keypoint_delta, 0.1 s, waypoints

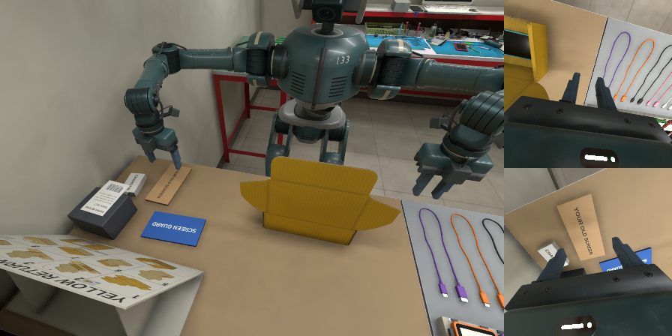R -284 498 532, -1 100 0, 94 1 -34, 86. L 398 434 347, 1 100 1, 97 0 -26, 30. Base. Camera 606, -2 71 71, 100 2 0

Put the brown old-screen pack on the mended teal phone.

R488551503498501495502500507 L501500501499500498499500498 B500500500
